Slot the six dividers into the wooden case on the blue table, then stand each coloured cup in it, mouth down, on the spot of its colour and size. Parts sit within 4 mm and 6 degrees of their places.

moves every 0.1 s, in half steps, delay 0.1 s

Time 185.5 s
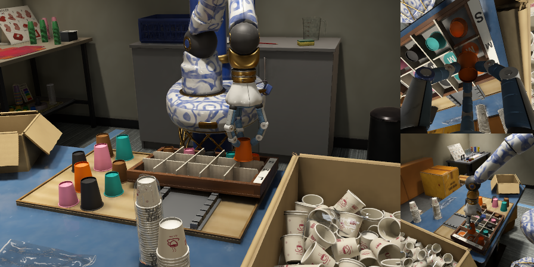C520 R525602522498600493521494403031t500479646i521512646m479513646e523488589

hold
hold
hold
R499506499
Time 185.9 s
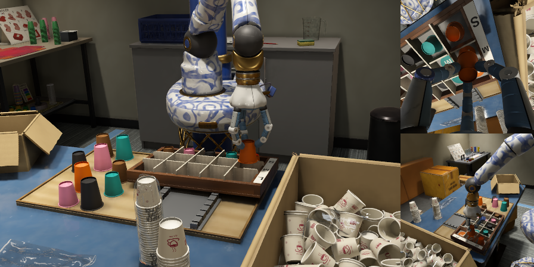C520 R526603522499600493522493403030t500479646i521511646m479513646e523489589

R499516501
R499526501
R499530499
R497534497501500499500
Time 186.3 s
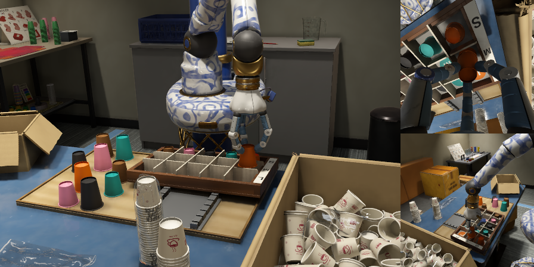C520 R526607522499600493522493403030t500479646i521511646m479513646e524490587

R497534497
R500528497e510516485
R500520500
R500512500
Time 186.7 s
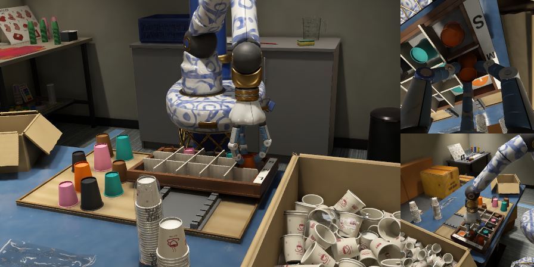C520 R526613521499600494522494403030t500479646i521511646m479513646e525494583

Ri496499499m503497499
hold
hold
hold
